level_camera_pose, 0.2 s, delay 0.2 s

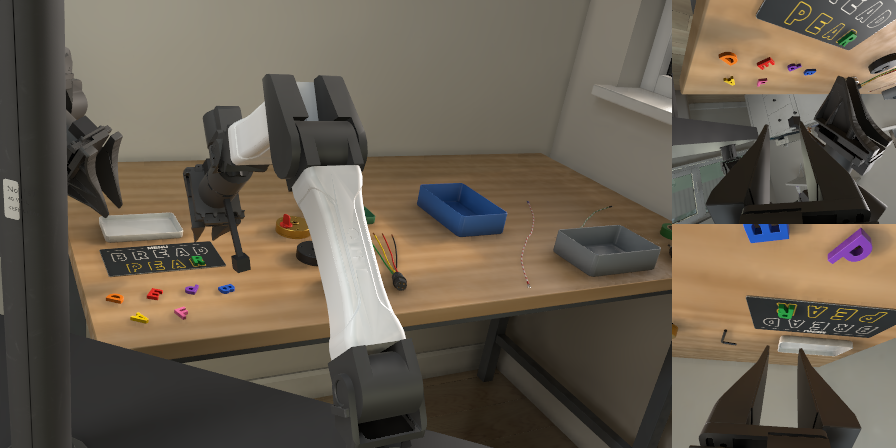R -151 533 1113, -32 69 64, -90 -1 -44, 28. L -295 473 1053, 78 59 -22, 39 -18 90, 30. Camera 601, 5 40 92, 99 -13 0
R462633528468569564410499456028 L426618513578559478539482590030

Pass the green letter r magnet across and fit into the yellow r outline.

R463628525468570564410499456028
